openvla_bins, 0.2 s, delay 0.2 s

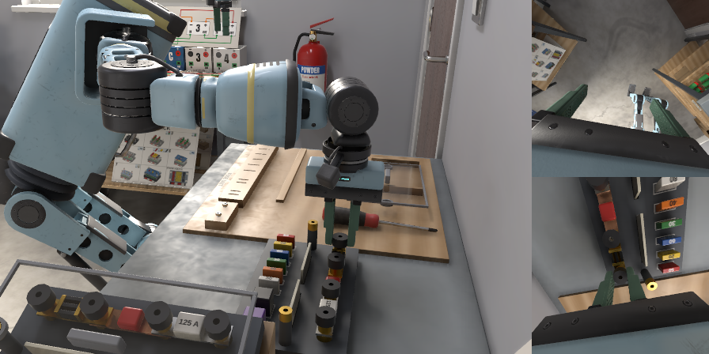R 116 92 794, -1 92 38, -98 -8 18, 23. L -146 -486 1688, 0 92 39, 30 37 -88, 110. Base. Camera 1255, 0 -92 -39

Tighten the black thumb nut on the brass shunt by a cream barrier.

128 128 128 126 206 159 48 128 128 128 128 128 128 255 128 128 128
